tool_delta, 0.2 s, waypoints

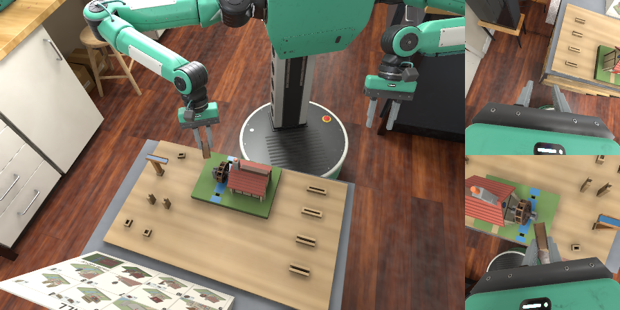R -151 733 553, 5 93 -35, -99 0 -14, 21. L 333 661 534, -13 85 -52, -97 0 23, 40. Camera 848, -8 82 57, 100 9 0

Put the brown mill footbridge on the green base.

R506486500511500470479 L500500500500500500500
